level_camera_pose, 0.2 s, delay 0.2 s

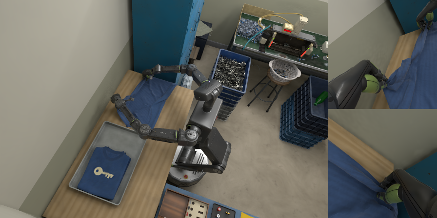R -25 1668 1386, -5 100 3, -90 -6 43, 2, tips 15 35 126, 21 54 126, 4 51 127, -13 47 121, -28 50 110. L -239 1570 1042, -7 98 16, 41 18 -90, 0, tips 14 -40 125, 22 -51 126, 3 -50 126, -13 -47 122, -28 -49 109. Base. Camera 2490, 8 84 53, 100 -9 0
R494917597495600503410494543002t500500500i500500500m500500500r500500500l500500500 L440892511493598516541518410000t500500500i500500500m500500500r500500500l500500500 B500500500

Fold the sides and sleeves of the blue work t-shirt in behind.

R494917596495600503410494543000t502526490i499486495m501491495 Lt505464481i496521490m501510494r500499500l500499500
